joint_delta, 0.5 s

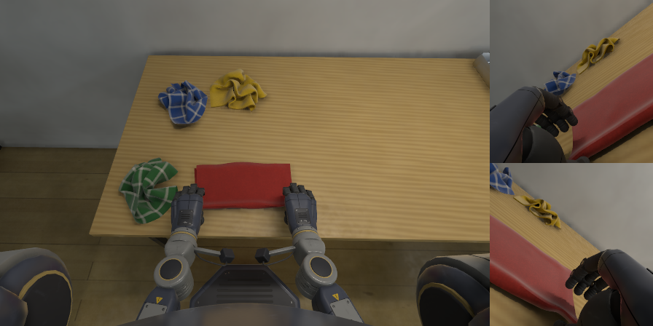R joints -3 -42 -16 110 -85 -17 81, 337 -120 835, 48 1 -88, 88 1 48, 41, tips 15 19 124, 21 75 125, 4 75 125, -12 75 122, -28 77 109. L joints 8 -45 -18 110 -97 -11 88, 334 126 836, 49 1 -87, -87 -2 -49, 41, tips 15 -19 124, 21 -75 125, 4 -75 125, -12 -75 122, -27 -77 109. Torso joints 639. Base. Head 0 60. Camera 97 0 1483, 50 0 -87, 0 -100 0

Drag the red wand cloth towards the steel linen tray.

R500495501510547500454499t500501500i500500500m500500500r500500500l499499500 L508493500507547508449499t500499500i500501500m500499500r500500500l500500501 B500500500 E500500
